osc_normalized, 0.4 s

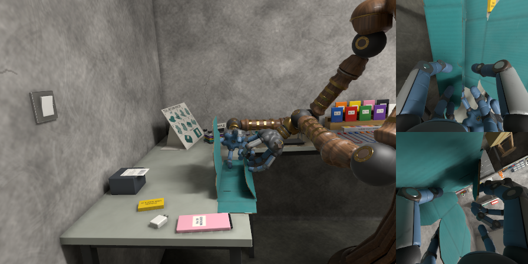R 698 -122 879, 2 95 -30, -30 29 91, 131, tips 0 -72 179, 79 0 179, 0 79 180, -82 0 179. L 646 -43 874, 80 -1 -61, 44 70 56, 68, tips 0 44 179, 45 0 179, 0 -43 179, -45 0 179. Base. Camera 700 992 1236, 14 -97 -21, -99 -13 -8

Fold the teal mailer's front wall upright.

[-0.003, 0.001, 0.002, 0.000, 0.000, 0.000, -0.34, 0.000, 0.042, -0.001, -0.033, 0.000, -0.006, 0.000, -0.033, -0.008, 0.032, 0.001, -0.004, -0.003, 0.001, 0.002, 0.000, 0.000, 0.000, 0.27, 0.000, 0.000, 0.000, 0.000, 0.000, 0.000, 0.003, -0.007, -0.002, 0.000, 0.000, 0.000, 0.000, 0.000, 0.000]
